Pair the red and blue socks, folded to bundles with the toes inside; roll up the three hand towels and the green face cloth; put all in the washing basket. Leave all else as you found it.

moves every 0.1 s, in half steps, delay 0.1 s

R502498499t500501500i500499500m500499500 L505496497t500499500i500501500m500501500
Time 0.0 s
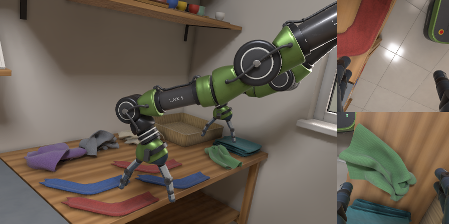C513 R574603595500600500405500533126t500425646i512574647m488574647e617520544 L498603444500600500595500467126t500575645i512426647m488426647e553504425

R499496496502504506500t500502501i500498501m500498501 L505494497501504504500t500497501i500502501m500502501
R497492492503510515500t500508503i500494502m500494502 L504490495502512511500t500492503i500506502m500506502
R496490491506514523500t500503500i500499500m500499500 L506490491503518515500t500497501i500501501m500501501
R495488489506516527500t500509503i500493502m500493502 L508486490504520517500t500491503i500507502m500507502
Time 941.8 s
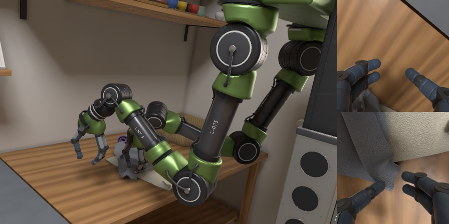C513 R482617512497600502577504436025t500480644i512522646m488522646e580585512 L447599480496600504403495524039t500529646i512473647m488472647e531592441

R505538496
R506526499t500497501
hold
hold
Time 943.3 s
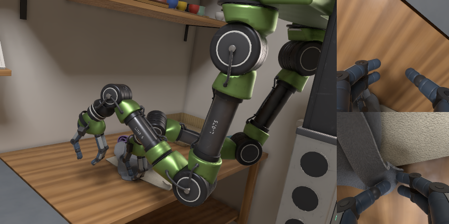C513 R483625511497600502576504436007t500488642i512513644m488513644e582586512 L447599480496600504403495524039t500529646i512473647m488472647e531592441

R502502501t500497502
R500502500t500497502i500501501m500501501
R502504501
Ri500501501m500501501
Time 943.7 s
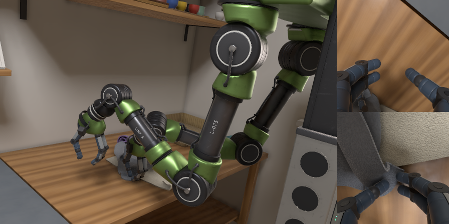C513 R483626511497600502576504436011t500485644i512513645m488514645e582586512 L447599480496600504403495524039t500529646i512473647m488472647e531592441

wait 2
R502502501
Rt500498501
hold
Ri500502501
Rt500497501i500503501m500501501
Rt500496501i500505501m500503501
Rm500503500
Rt500496501i500506501
R503502499t500496501
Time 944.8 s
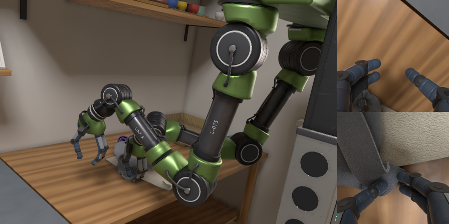C513 R483626511497600502576504436017t500483645i512515646m488518647e582586512 L447599480496600504403495524039t500529646i512473647m488472647e531591441

Rt500496500i500506501
Rt500496500
Rt500502500i500501501m500499500
Rt500507499i500496500m500496499
Rt500512496i500492498m500492497
Rt500514495i500490497m500490497
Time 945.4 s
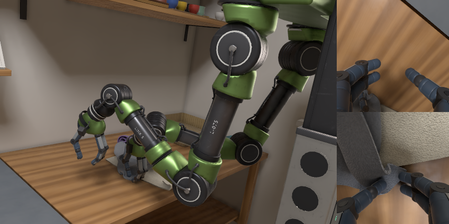C513 R483626511497600502576504436019t500482645i512517646m488518646e582586512 L447599480496600504403495524039t500529646i512473647m488472647e531591441

R502502501t500512495i500490497m500490497
Rt500506498m500494499
R502500501t500504499i500496499m500496499
Rt500502500i500498500m500498500
